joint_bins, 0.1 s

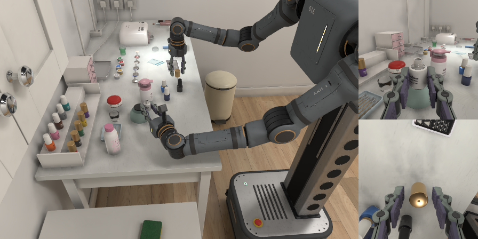R joints 21 32 81 30 -103 66, 510 -420 54, 0 0 -100, -95 -32 0, 44. L joints 30 -7 48 91 -61 76, 648 -56 117, 42 -91 0, -91 -42 1, 24. Torso joints 687. Camera 594 742 746, -6 -75 -66, -100 8 1

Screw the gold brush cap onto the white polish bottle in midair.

128 128 128 128 128 128 106 128 128 128 128 128 128 0 128
